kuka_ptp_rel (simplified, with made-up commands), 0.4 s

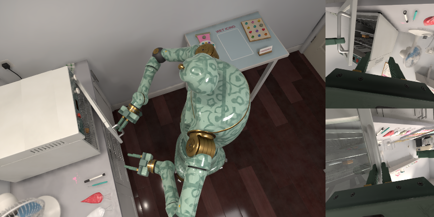R joints 66 22 -91 99 4 -25 76, 486 118 240, 49 83 -26, -86 51 0, 12. L joints 34 80 -85 139 106 75 -87, 393 292 244, 99 -10 -12, 10 99 0, 52. Torso joints 454. Base. Camera 89 502 1428, 13 -41 -91, -99 -14 -8

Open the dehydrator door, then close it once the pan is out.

R: PTP_REL {A1 1.28, A2 16.68, A3 -3.39, A4 12.23, A5 -3.05, A6 13.72, A7 -6.24}
R: GRIP(0.0)
L: PTP_REL {A1 1.18, A2 -3.15, A3 1.03, A4 -0.73, A5 2.85, A6 1.47, A7 -3.69}
SET_base({forward -0.3, left -0.1, turn_left -0.01})
